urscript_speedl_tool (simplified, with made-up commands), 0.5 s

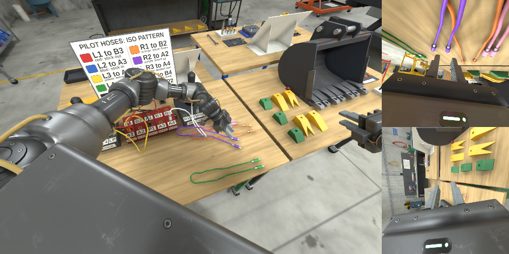R 521 385 327, 4 44 90, 42 81 -41, 27. L 208 631 437, 63 74 -22, 33 0 95, 27. Base. Head 25 53. Camera 691, 0 80 60, 100 0 0

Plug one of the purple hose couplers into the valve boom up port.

right: speedl(in_tool([0.000, 0.000, 0.000, 0.00, 0.00, 0.00]), a=5)
right: rq_move(192)
left: speedl(in_tool([-0.016, 0.006, 0.037, -0.09, 0.19, -0.08]), a=5)
left: rq_move(201)
set_base([0.000, 0.000, 0.000])
set_head([0.00, 0.00])
